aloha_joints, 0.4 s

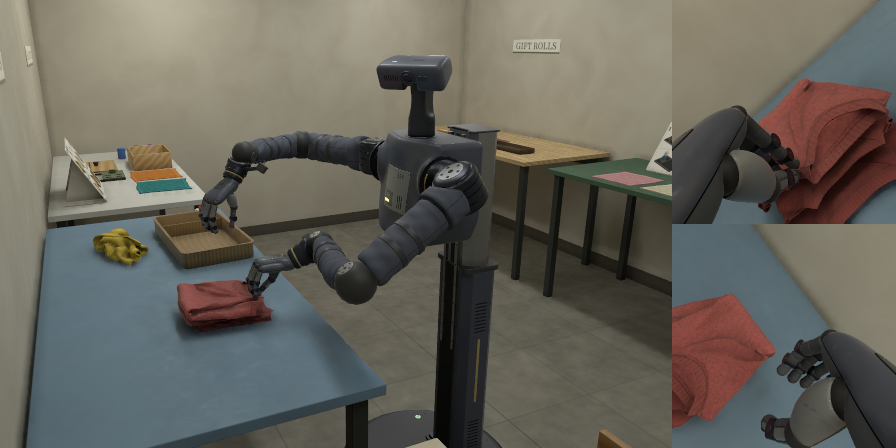R joints 89 68 -85 111 -101 59 -159, 538 -270 219, 0 0 -100, 90 43 0, 45, tips 15 17 124, 21 77 125, 4 77 125, -12 77 121, -28 79 109. L joints 58 9 -95 106 -6 -85 88, 489 -110 74, 42 -11 -90, -87 22 -44, 0, tips 15 -40 125, 22 -52 126, 2 -48 124, -13 -47 122, -28 -49 110. Torso joints 693. Base. Camera 818 1359 724, -34 -89 -30, -93 36 -1
[1.012, 0.161, -1.661, 1.852, -0.106, -1.476, 1.532, 0.00, 0.015, -0.040, 0.125, 0.022, -0.052, 0.126, 0.002, -0.048, 0.124, -0.013, -0.047, 0.122, -0.028, -0.049, 0.110, 1.552, 1.192, -1.481, 1.943, -1.765, 1.032, -2.782, 0.46, 0.015, 0.017, 0.124, 0.021, 0.077, 0.125, 0.004, 0.077, 0.125, -0.012, 0.077, 0.121, -0.028, 0.079, 0.109, 0.693, 0.000, 0.000, 0.000]

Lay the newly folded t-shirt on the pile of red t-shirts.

[1.039, 0.236, -1.643, 1.926, -0.071, -1.422, 1.487, 0.00, 0.021, -0.080, 0.102, 0.018, -0.026, 0.113, 0.005, -0.040, 0.120, -0.013, -0.047, 0.122, -0.028, -0.049, 0.110, 1.552, 1.191, -1.481, 1.943, -1.765, 1.033, -2.780, 0.46, 0.015, 0.018, 0.124, 0.021, 0.077, 0.125, 0.004, 0.076, 0.125, -0.012, 0.077, 0.121, -0.028, 0.079, 0.109, 0.693, 0.000, 0.000, 0.000]
